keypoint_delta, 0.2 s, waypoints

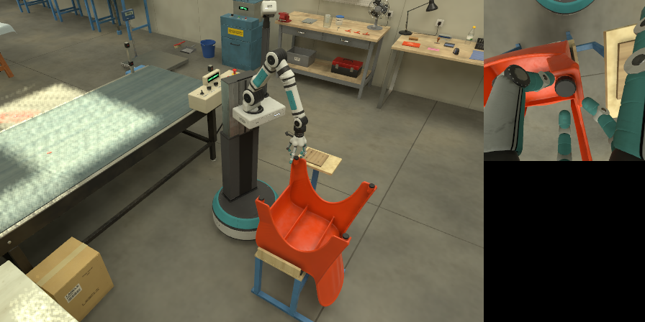R 363 1330 1749, 1 100 -1, 98 -1 -17, 52, tips 0 -34 146, 113 -37 129, 20 28 147, -19 27 146, -109 -35 133. Base. Camera 1840, 0 62 78, 100 0 0

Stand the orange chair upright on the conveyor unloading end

R492481484513502492511494484t500499500i499500501m500501499r499501500l496499496 B500499500
